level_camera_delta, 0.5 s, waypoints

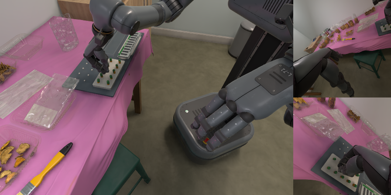R -154 407 458, 28 96 -7, -93 29 23, 0, tips 16 41 123, 24 51 125, 6 50 124, -13 41 64. L 154 269 162, 0 100 0, 93 0 37, 96, tips 17 13 122, 29 -106 123, 6 -107 125, -18 -107 121. Camera 1206, 0 78 62, 100 -1 0

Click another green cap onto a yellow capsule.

R480522505500500500501t501505499i500497499m500499500r500500496 L499501500500500500500
